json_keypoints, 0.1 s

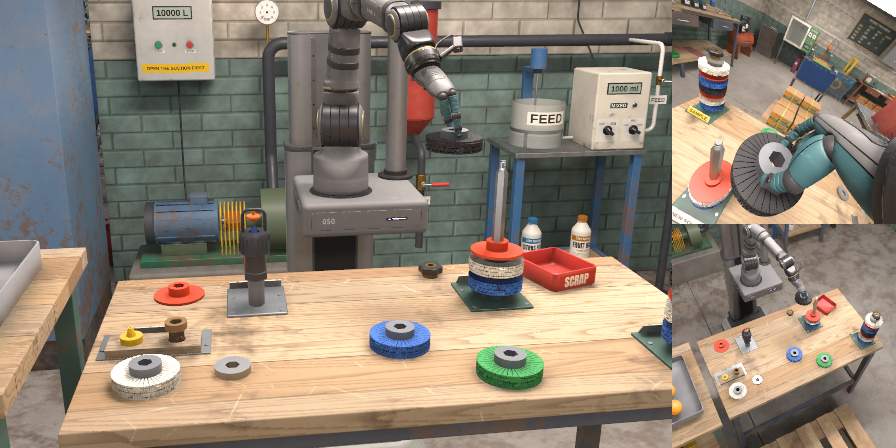R 501 140 329, 2 31 -95, 100 -7 0, 29, tips 13 10 104, 13 65 105, 5 38 52. Base. Camera 1749 -235 559, -95 13 -30, 13 99 0
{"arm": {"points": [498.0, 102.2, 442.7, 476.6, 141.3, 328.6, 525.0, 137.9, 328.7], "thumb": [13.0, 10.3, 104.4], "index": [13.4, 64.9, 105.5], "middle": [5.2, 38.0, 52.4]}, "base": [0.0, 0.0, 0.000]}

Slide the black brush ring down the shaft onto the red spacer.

{"arm": {"points": [508.8, 163.5, 440.1, 491.5, 201.5, 326.3, 524.9, 202.4, 326.5], "thumb": [14.1, 27.6, 101.6], "index": [14.8, 47.5, 102.2], "middle": [5.2, 38.0, 52.3]}}
